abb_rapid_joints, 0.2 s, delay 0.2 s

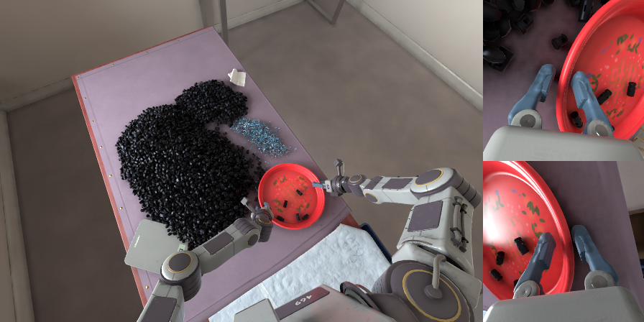R joints 64 66 35 76 -21 -12 118, 299 -416 746, 44 31 -84, 0 -94 -34, 21. L joints 42 -14 74 57 18 47 134, 300 -152 746, 44 -31 -85, 0 -94 34, 21. Torso joints 554. Base. Camera 213 -22 1572, 35 -15 -93, -39 -92 0
T_ROB_R: MoveAbsJ [63.9,66.5,35.3,76.3,-20.7,-11.7,117.6], vmax, fine, tool0;
T_ROB_R: g_MoveTo 21.4;
T_ROB_L: MoveAbsJ [42.5,-13.9,73.7,56.7,18.4,46.8,134.2], vmax, fine, tool0;
T_ROB_L: g_MoveTo 21.4;
Set_torso [554.0];
Set_base [0.0,0.0,0.0];

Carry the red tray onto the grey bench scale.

T_ROB_R: MoveAbsJ [63.4,66.1,35.5,75.9,-21.0,-11.6,117.8], vmax, fine, tool0;
T_ROB_R: g_MoveTo 0.4;
T_ROB_L: MoveAbsJ [42.4,-14.0,73.0,56.4,17.4,46.6,134.1], vmax, fine, tool0;
T_ROB_L: g_MoveTo 0.4;
Set_base [0.0,0.1,0.0];
